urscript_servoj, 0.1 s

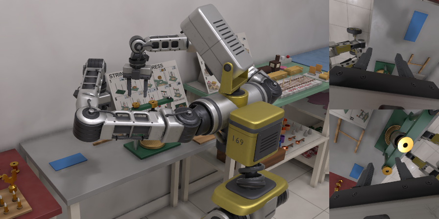R joints 122 -12 -111 55 -49 88 108, 453 101 262, 0 0 -100, -74 -68 0, 54. L joints 112 70 -92 109 103 -105 -53, 384 332 231, 0 0 -100, 100 -6 0, 59. Torso joints 324. Base. Camera -699 970 854, 68 -60 -42, -65 -76 3
servoj([2.1357, -0.2058, -1.9325, 0.9629, -0.8516, 1.5363, 1.8798]) # right
rq_move(129) # right
servoj([1.9511, 1.2294, -1.6079, 1.9052, 1.7999, -1.8311, -0.9257]) # left
rq_move(119) # left
set_torso([0.324])
set_base([0.000, 0.000, 0.0000])

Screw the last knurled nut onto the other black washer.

servoj([2.1006, -0.1099, -1.9437, 0.9803, -0.8959, 1.5489, 1.6934]) # right
